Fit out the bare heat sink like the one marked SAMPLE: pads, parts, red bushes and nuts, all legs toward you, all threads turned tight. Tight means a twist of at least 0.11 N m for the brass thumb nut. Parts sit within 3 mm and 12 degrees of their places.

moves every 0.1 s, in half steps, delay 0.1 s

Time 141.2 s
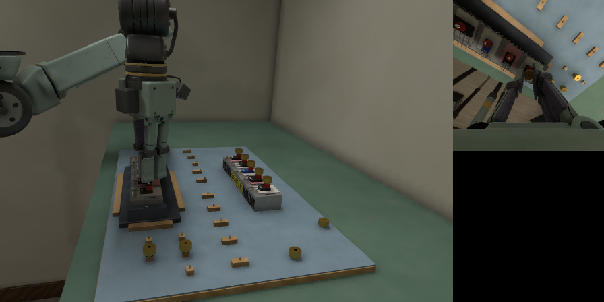C517 R469549374500600500576500434016e446495461

R500502500
R500506500
R500510500
R500510500
R500508500
R500506500
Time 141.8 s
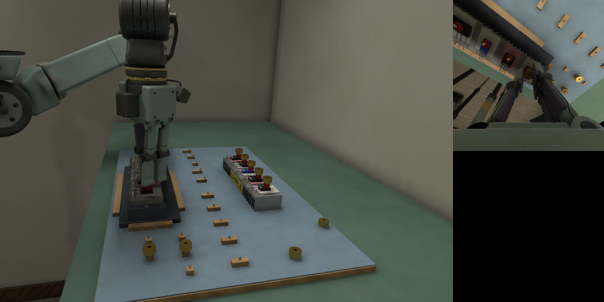C517 R469550374500600500575500434016e446496461

R500504500
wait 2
R500502500500544500492
R500502500500588500500
R500502500500608500500e527554499
R500502500500606500500
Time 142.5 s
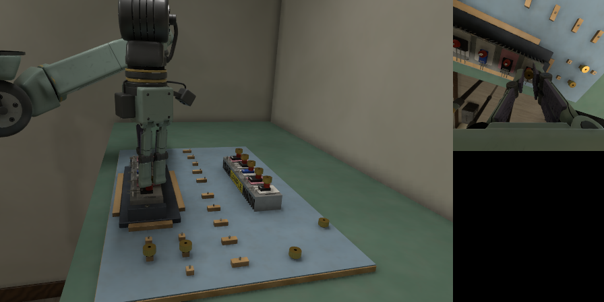C517 R469551374500600500552500415016e448500462

R500502500500610500500e516534497
R500502500498610501504e506516501
R500502500498610501500e500504503
R499502498500608500500e503504497
R499502498500608500500e499494498
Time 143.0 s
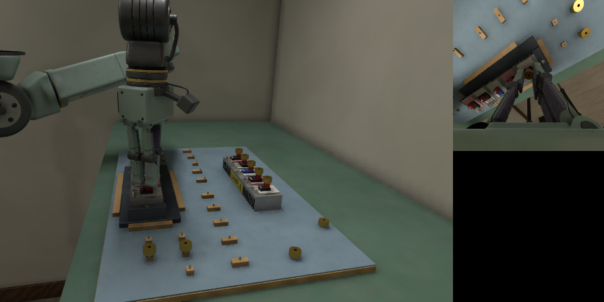C517 R469551374500600500458500409016e452507461

R499502498500606500500e502502499
R497502500498606501500e497498503
R498502501498608501500e500506503
R498502501500608500500e498498501
R498502501500610500500e503508500
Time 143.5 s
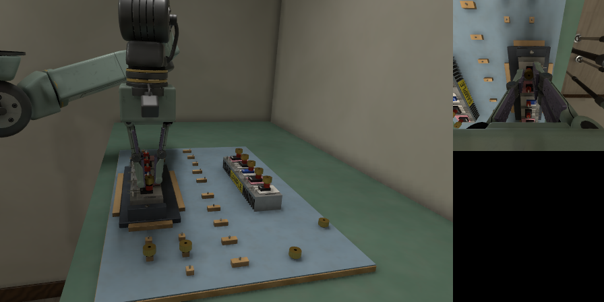C517 R470551374500600500401500484016e452507461

R498502501500610500500e499498498
R498502501500606500500e502504499
R498502501500608500500e499496498
R498502501500608500500e503506497
R498502501500606500500e498498501
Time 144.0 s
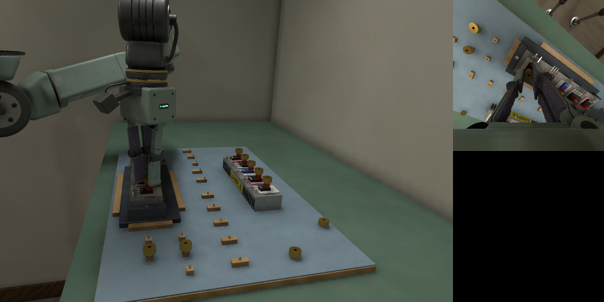C517 R469551374500600499432501574016e452507461

R498502501500608500500e498498501
R500502503500608500500e497494500
R500502503500606500500e500502500
R500502503500608500500e499498498
R500502503500608500500
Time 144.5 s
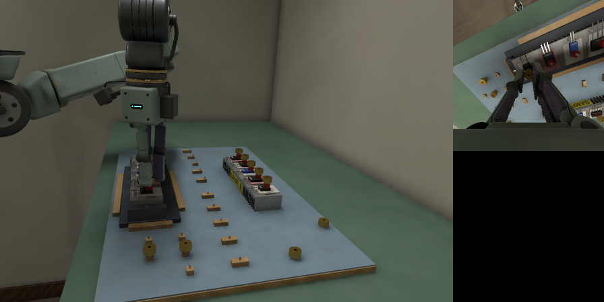C517 R469551374500600499523501597016e452507461

R500502503500608500500
R501502502500602500500
R501502502500566500500
hold
hold
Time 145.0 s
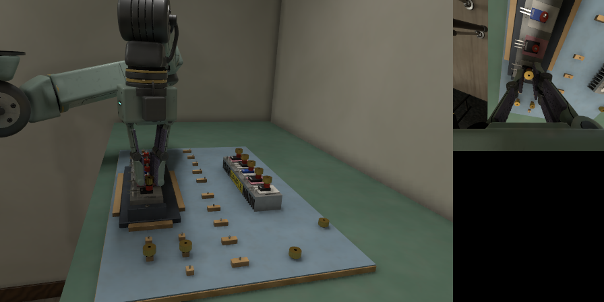C517 R469551374500600500589500546016e455514460

hold
R501502502500500500510
R503502500500492500507e496488501
R502502499500454500500e490474503
R500500500502414499500
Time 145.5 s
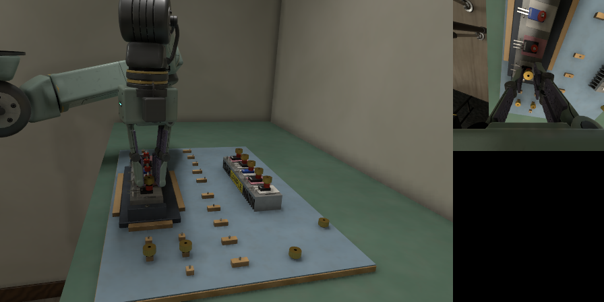C517 R469551374500600500587500549023e455514460

R498500501502394499500
R500500500500390500500
R500500500500390500500
R500498500500390500500
R500500500500392500500e488478502
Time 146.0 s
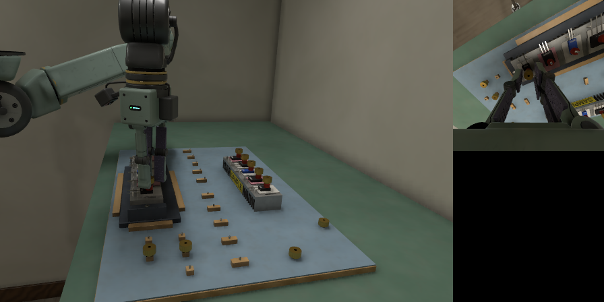C517 R469551374500600500509500600023e450502461

R500500500500392500500e491486502
R500500500500392500500e500500500
R500498500500392500500e500500500
R502500499500392500500e501504502
R501500502500390500500e501506502
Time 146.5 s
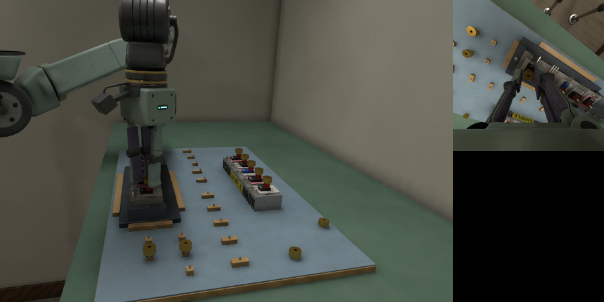C517 R469551374500600500422500562023e448498461

R500500500500390500500e498500501
R500500500500390500500e498498501
R500500500500392500500e496492498
R500500500500394500500e502502499
R500500500500390500500e502502499
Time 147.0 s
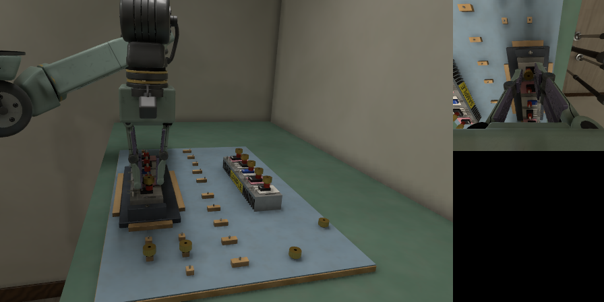C517 R469551374500600500405500468023e447498461

R500500500500390500500e503506500
R500500500501392502500e504506499
R500500500501390502500e500498497
R500500500502390499500e499496498
R500500500502392499500e497494500
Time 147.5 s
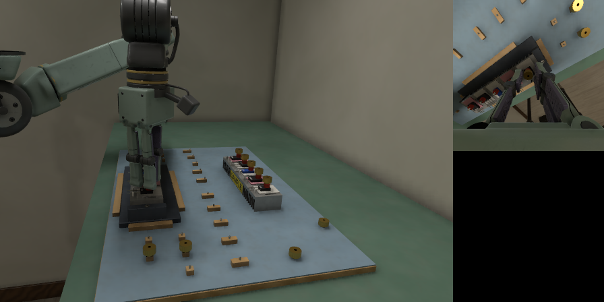C517 R469551374500600500477500403023e448498461

R500500500500392500500e503504500
R500500500500390500500e500500500
R500500500500392500500e500502500
R500500500500390500500e497496500
R500500500500392500500e499496498
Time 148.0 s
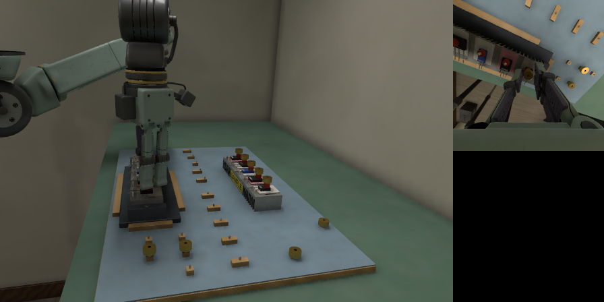C517 R469551374500600500569500427023e448498461

R500500500501404502487
R500500500500482500500e503506500
R500500500500562500500
R500502500500604500500
R502502499500612500500
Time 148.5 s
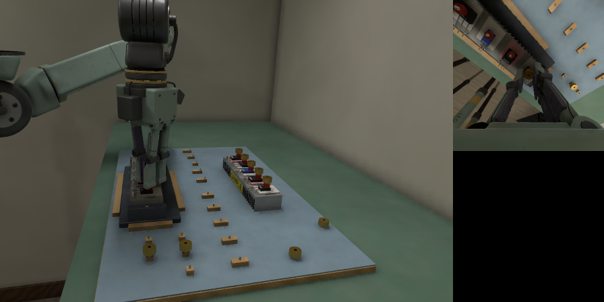C517 R469551374500600500581500441016e448500461

R502502499498616501500e517536499
R502502499497614500494e508524501
R502502499497614500500e501508502
R502500499499614498500e503508500
R500500497500614500500e503504500
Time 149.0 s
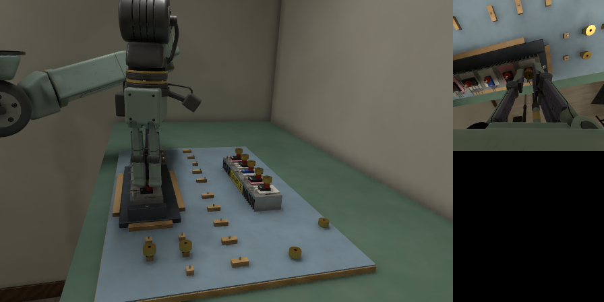C517 R469551374500600500493500400016e452507461

R500500497500614500500e503504500
R500500497498612501500e497494503
R500500497498616501500e501504502
R499500498497614500500e498502501
R499500498497616500500e503510500
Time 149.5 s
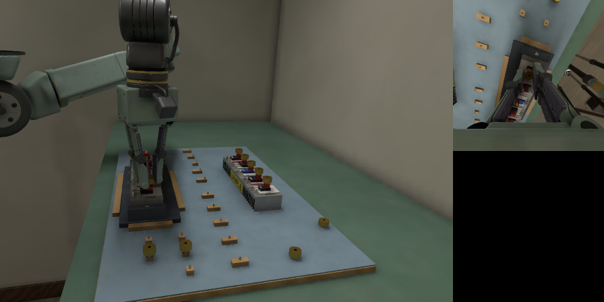C517 R469551374500600500411500454016e452507461

R499500498500614500500e500498500
R499500498500612500500e500498500
R499500498500614500500e497494500
R499500498498614501500e502504499
R499500498498610501500e500500500
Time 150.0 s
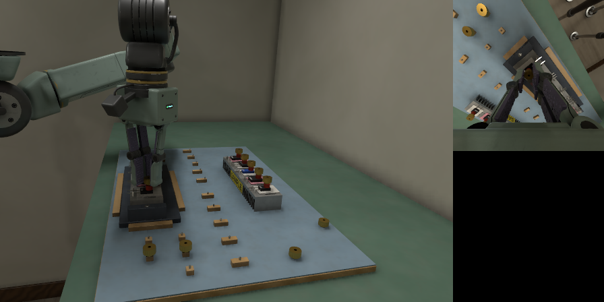C517 R470551374500600500415500553016e452507461

R500500500500610500500e503506500
R500500500500610500500e502502499
R500500500500612500500e497494503
R500500500500612500500e500498500
R500500500500612500500e500500503
